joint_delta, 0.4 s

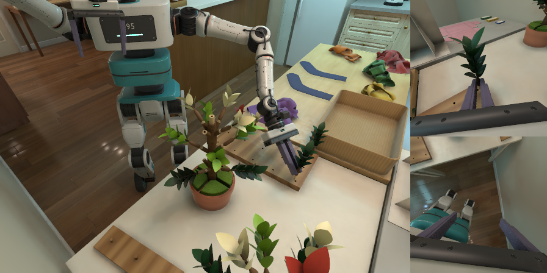R joints 130 20 -88 105 -45 104 -113, 285 -75 428, -9 -17 -98, 36 -92 12, 128. L joints 68 68 -102 76 18 -24 91, 614 572 79, 74 27 -61, 36 -93 2, 11. Torso joints 373. Base. Camera 1103 203 694, -76 7 -65, 11 99 -2

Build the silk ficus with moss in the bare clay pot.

R500500500501499499500500 L409558615735285377825489 B500500500
